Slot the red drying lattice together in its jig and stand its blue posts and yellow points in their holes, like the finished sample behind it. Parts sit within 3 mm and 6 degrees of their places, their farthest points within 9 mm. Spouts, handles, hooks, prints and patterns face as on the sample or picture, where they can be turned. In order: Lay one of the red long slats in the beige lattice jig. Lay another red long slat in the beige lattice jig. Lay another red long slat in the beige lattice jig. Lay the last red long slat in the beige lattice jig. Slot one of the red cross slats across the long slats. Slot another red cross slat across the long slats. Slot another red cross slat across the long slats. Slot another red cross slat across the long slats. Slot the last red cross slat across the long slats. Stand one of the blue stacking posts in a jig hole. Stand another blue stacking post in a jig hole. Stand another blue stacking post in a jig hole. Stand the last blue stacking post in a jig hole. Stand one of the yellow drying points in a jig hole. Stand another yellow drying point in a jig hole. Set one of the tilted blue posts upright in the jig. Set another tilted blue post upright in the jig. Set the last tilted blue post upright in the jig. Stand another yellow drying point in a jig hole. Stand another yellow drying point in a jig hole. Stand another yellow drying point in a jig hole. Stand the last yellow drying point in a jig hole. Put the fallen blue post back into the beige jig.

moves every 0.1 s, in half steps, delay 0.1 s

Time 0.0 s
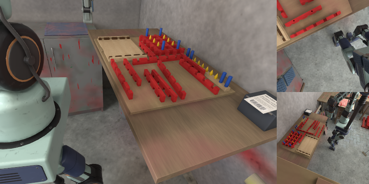C536 R464535399499600500519500402138e448442316

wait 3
Re508500499
hold
hold
Re510500498
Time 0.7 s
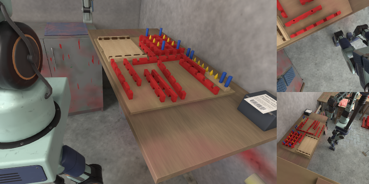C536 R464535399499600500519500402138e449442316

hold
hold
hold
hold
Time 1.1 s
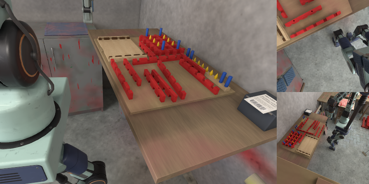C536 R464535399499600500519500402138e450442316

hold
B501503503
B502509508
B504516516
B505523522
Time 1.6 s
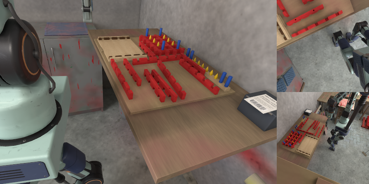C536 R463535402499600500521501402138e450442317

B506528528
B506532531
B507532531
B507532530
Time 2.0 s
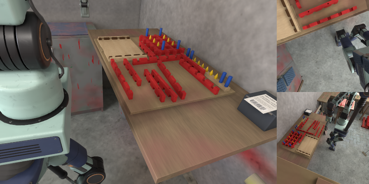C536 R455535416499600500529500404138e450442330

B506528527
B505523523
B503516517
B502509509
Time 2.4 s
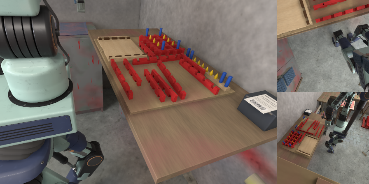C536 R447535429500600500536500407138e449442343

hold
hold
hold
hold
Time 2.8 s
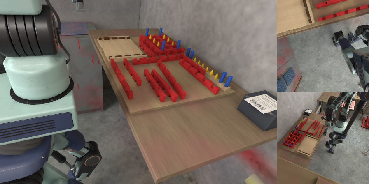C536 R447535430499600500537500407138e448442346

hold
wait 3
Re491500500
hold
hold
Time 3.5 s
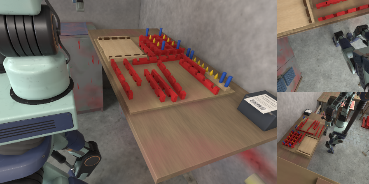C536 R446535430499600500537500407138e447442346

R505506498500494500460
R512514493500488500460
R521522489500480500460e494500496
R527528486500472500460
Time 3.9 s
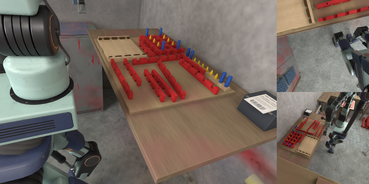C536 R448537430499600500541500409130e447442345

R532532484500468500460
R533536481500464500460
R537538479500464500460
R537538479499462498460
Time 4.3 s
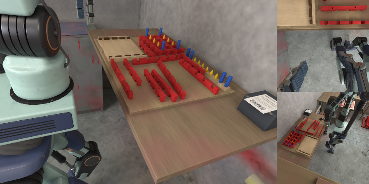C536 R454544426499600500561501421074e447442345

R536538482499462498464
R536538482500464500500
R537538479500464500500
R535538480499464498500
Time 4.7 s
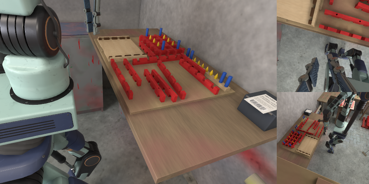C536 R462552422499600500581501441024e447442346

R533536481499464498500
R536538482500462500500
R538538481500462500500
R535538480500464500500
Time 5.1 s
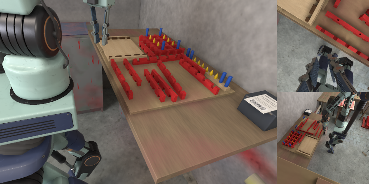C536 R470561418499600500594501466024e448442349

R535538480499464498500
R535536480499464498500
R536536482500462500500
R536538482500462500500
